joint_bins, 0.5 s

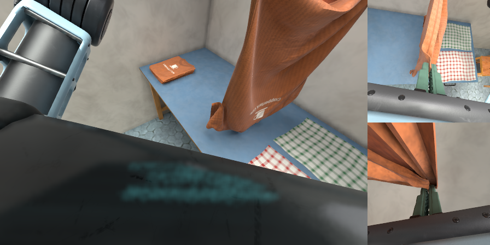R joints 115 42 -75 70 -133 64 -65, 690 -394 1440, 92 -23 -31, 36 23 91, 4. L joints 114 7 -46 76 87 -102 20, 440 -35 1446, 30 -53 -79, -82 -57 7, 4. Torso joints 519. Base. Head 14 54. Camera 78 18 1433, 56 14 -81, 25 -97 0

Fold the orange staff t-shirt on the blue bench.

143 107 136 95 115 118 139 15 160 116 138 72 128 124 104 16 128 128 128 128 128 128
